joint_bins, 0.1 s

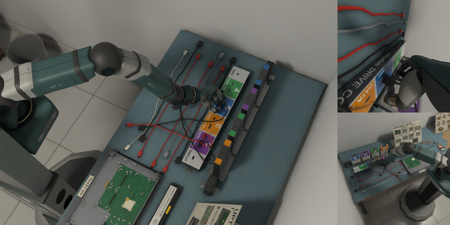R joints 55 75 79 -34 -70, 451 -595 56, -12 -80 -58, 99 -10 -8, 9, tips 18 30 107, 18 63 108, 6 45 63. Torso joints 768. Base. Camera -245 -755 1431, 39 23 -89, 38 -92 -7

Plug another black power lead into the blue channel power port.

128 128 129 127 128 0 128 128 128 128 128 128 128 128 128 128 128 128 128
